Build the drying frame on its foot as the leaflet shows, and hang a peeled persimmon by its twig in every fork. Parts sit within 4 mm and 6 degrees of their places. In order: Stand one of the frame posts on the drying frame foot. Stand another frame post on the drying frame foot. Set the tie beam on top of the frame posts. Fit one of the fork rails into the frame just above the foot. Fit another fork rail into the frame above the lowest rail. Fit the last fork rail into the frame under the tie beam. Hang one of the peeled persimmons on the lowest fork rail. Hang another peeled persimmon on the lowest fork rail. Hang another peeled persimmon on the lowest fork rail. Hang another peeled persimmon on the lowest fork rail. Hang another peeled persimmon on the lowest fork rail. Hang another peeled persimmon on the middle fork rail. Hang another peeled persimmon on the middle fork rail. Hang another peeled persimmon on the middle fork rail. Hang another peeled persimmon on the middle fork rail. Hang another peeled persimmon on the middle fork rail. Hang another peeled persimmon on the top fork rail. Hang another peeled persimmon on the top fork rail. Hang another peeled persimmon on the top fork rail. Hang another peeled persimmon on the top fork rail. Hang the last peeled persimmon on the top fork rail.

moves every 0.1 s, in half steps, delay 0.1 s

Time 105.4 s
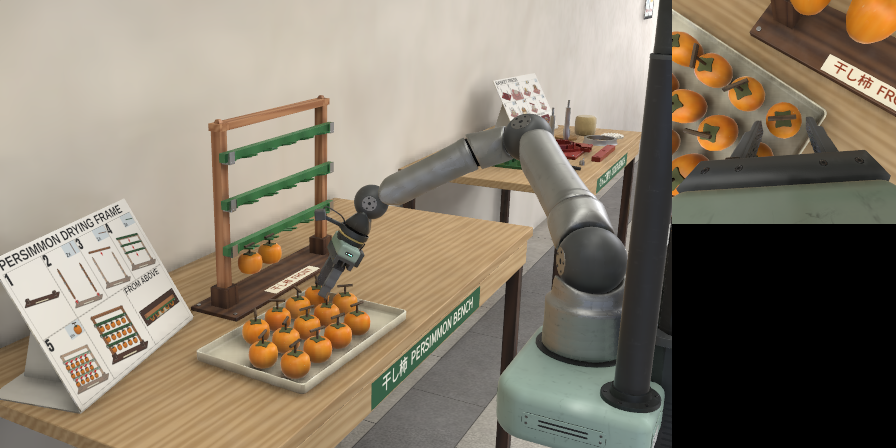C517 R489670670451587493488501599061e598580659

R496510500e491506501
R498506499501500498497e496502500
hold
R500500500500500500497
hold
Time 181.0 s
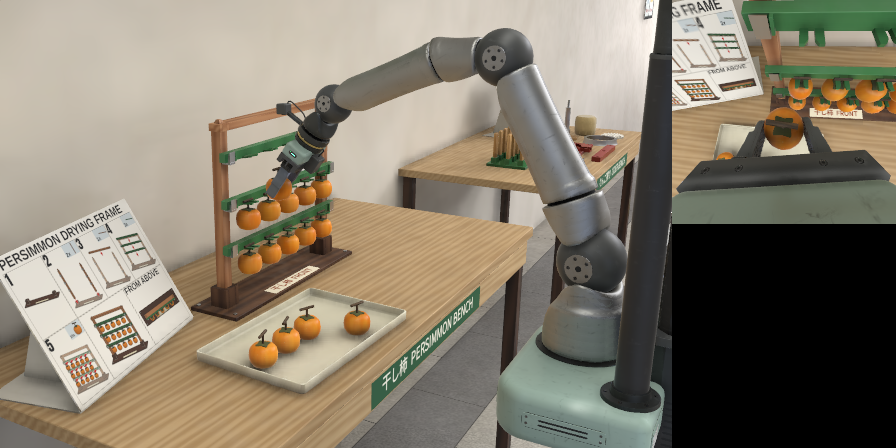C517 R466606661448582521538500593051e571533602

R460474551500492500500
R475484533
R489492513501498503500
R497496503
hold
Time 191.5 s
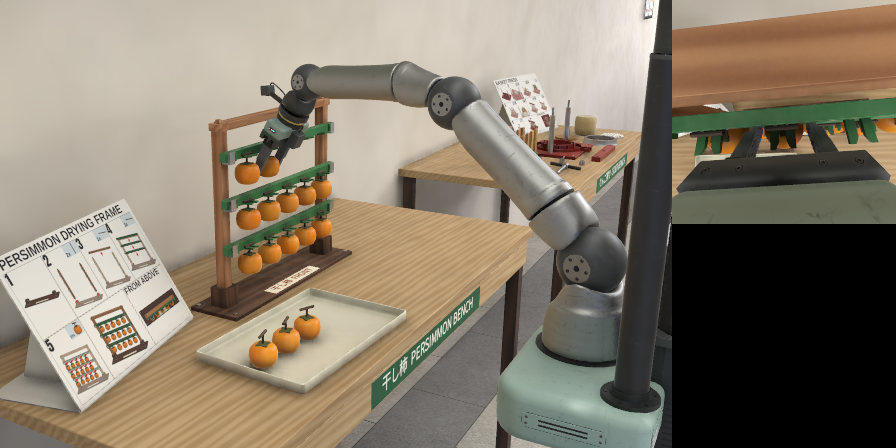C517 R459602694456586525551501586062e554555622

hold
hold
R510484495
R519466488
R528460472
R527472457
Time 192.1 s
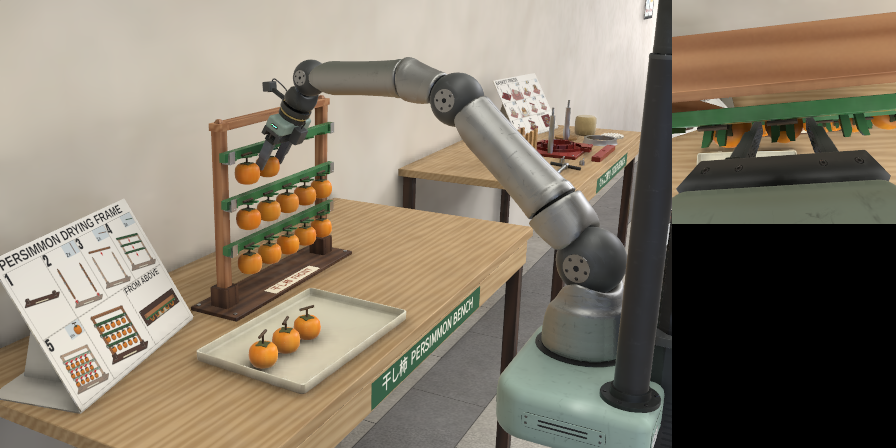C517 R462598692456586525551500586062e558550619

R519504437501500503500
R511538423
R507556417501498503500
R506558415503498503500
R508558415503500503500
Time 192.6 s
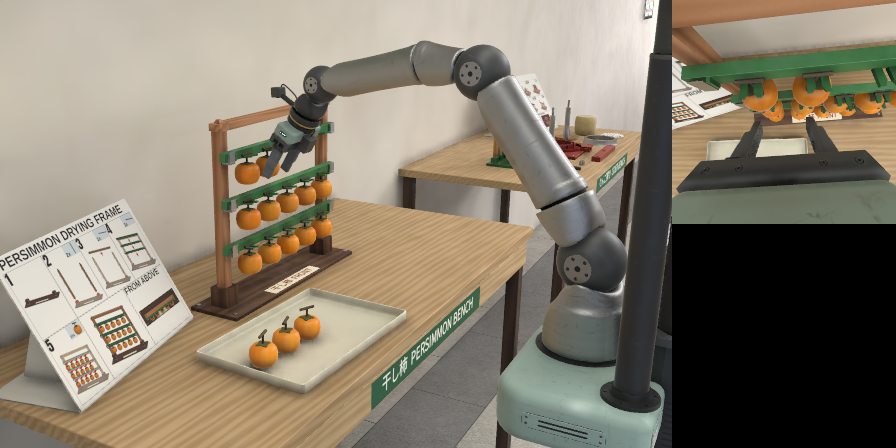C517 R465603675454585526550500586062e565539608

R506558415501500503500
R507558417501498503500
R507556417501498503500
R507556417501500503500
R506558415503500503500
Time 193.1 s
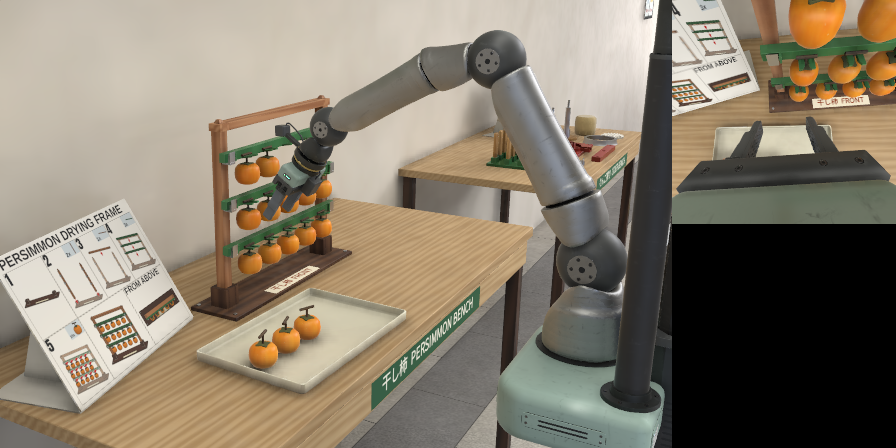C517 R467619652451583528550500587062e568532596

R506558415502500505500
R508558415
R507558417501498503500
R505558417503498503500
R507558417503500503500
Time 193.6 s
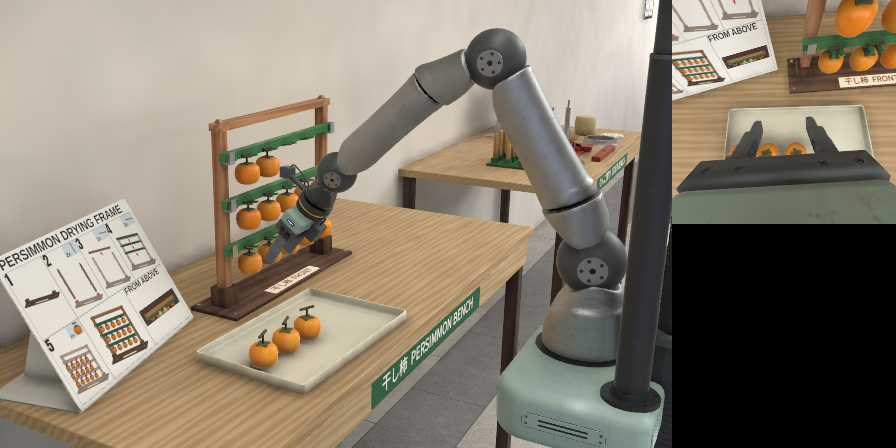C517 R469637626448580529549500587062e562532579

R507558417501500503500
R505558417501500503500
R505556417503498503500
R507554419503498503500
R508550428503500503500
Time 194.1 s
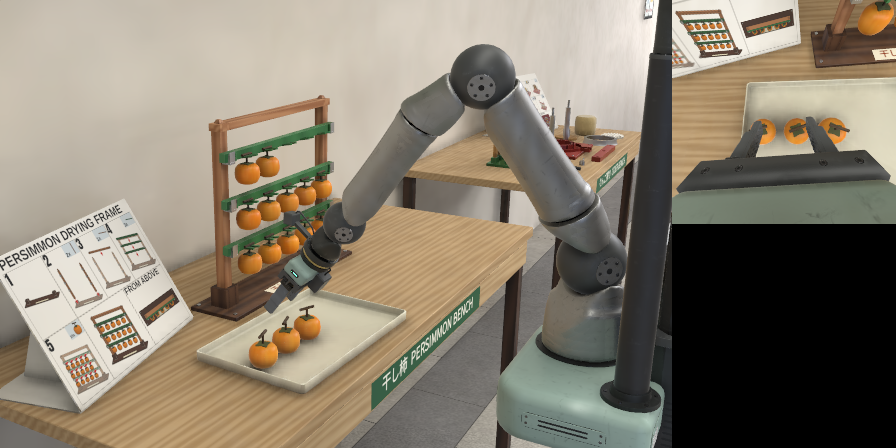C517 R471651605445578530548500588062e555537560

R505538446
R502522467
R500510487
R500504494
R500500500499500502500
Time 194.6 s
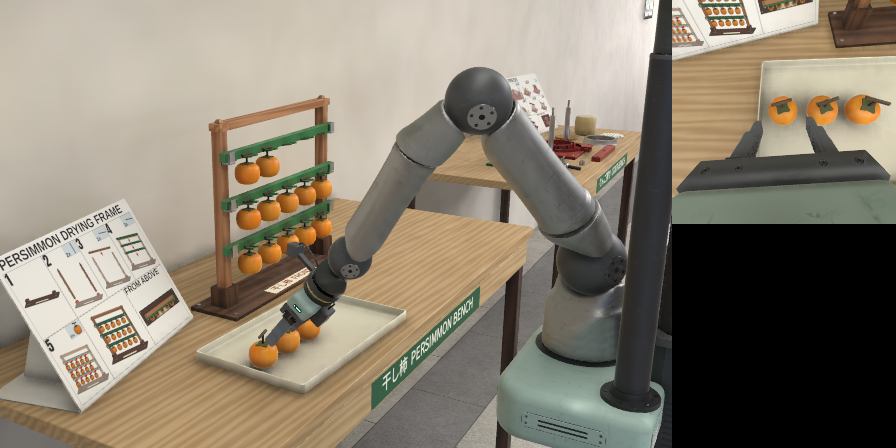C517 R472660593444577531548500588062e552543545

hold
hold
R487520506
R474540514501500498500
R463552520
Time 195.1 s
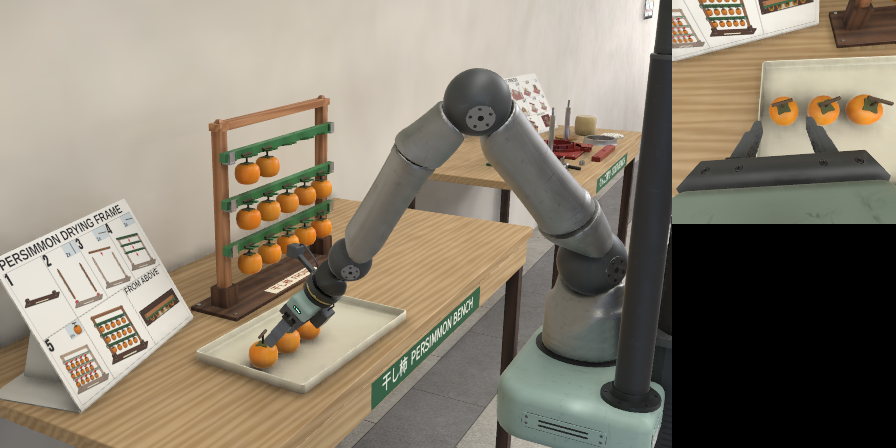C517 R470663594444577531548500588062e547547546

R461552520
R471540515
R484524509500500500497
R494510504500500500496
R496504500500498500497
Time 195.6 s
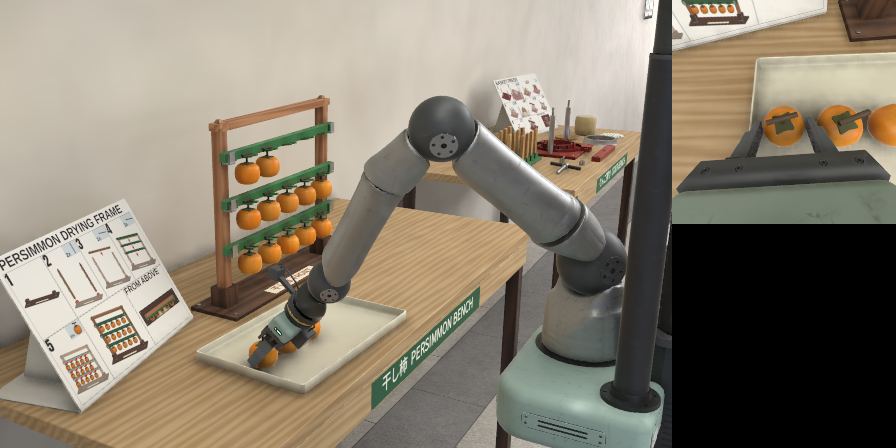C517 R463673598444577531549499587059e538554549

hold
R499500502500500500497
hold
R500500500500500500497
hold
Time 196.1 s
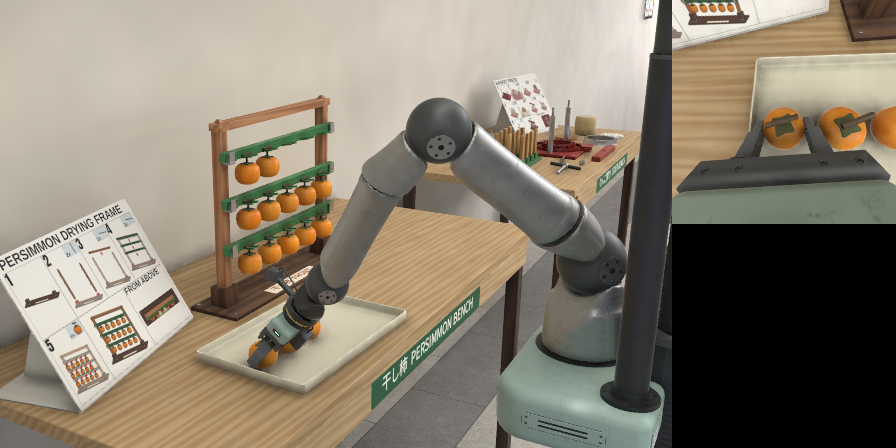C517 R462673598444577531548500588053e538555549

hold
R500484500500500500497
R501464503
R502436505
R502416511
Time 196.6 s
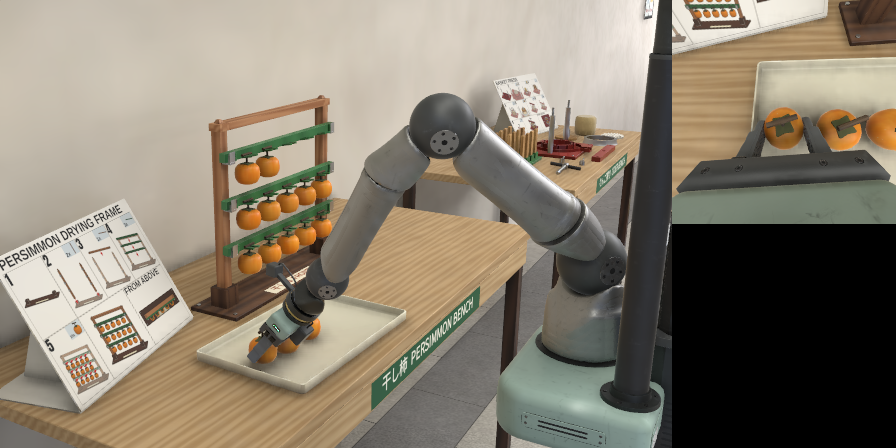C517 R462670598444577531548499588051e540552550

R504416536500504500500
R507428562
R508440582500504500500
R512446594500506500500
R513450597500506500500
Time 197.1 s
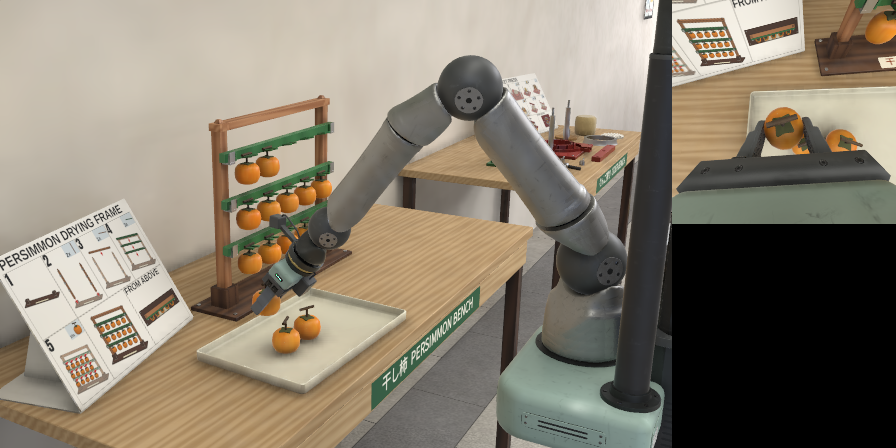C517 R464649611445577533550499586051e552539562

R513450597499506502500
R513450597499506502500
R513450597500506500500
R511450596500506500500
R511450596500506500500
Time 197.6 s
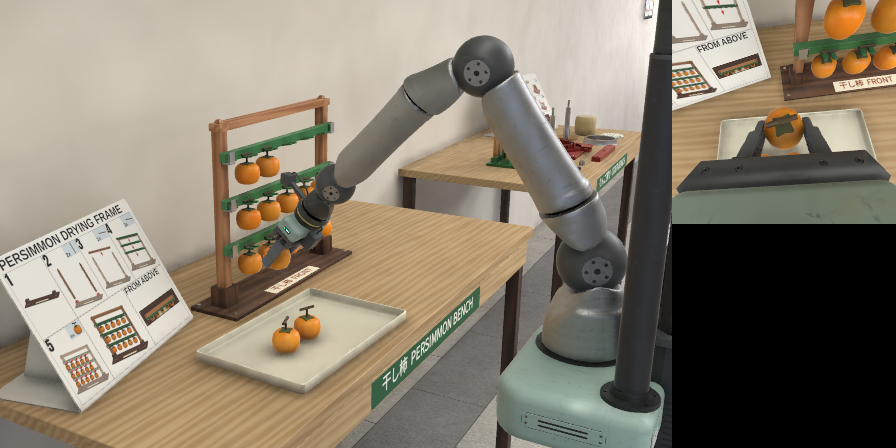C517 R467635638447577536555500583051e560534582

R513450597500506500500
R513448597500506500500
R513450597499506502500
R513450597499506502500
R512450599500506500500
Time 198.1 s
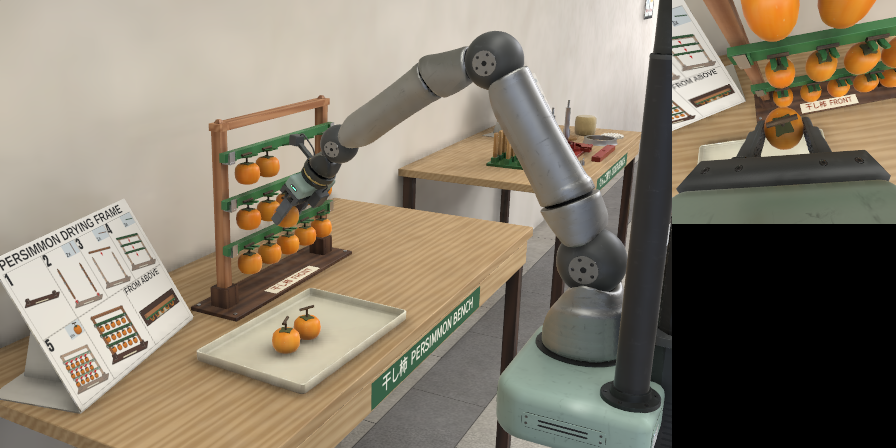C517 R471621664449577538560500580051e568533598

R511450596500506500500
R511452596502506501500
R513450597502508501500
R514452595500506500500
R511454585499506502500
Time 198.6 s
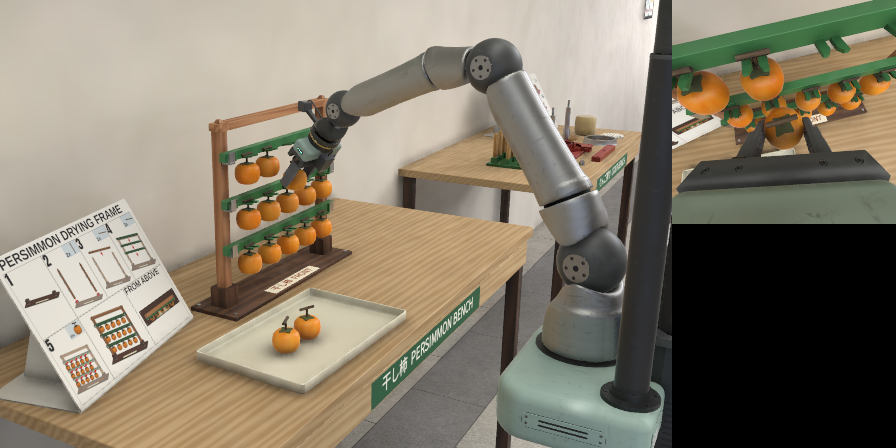C517 R475607691451577542565500576051e569537610

R509466563
R504478540502502501500
R501490520
hold
hold
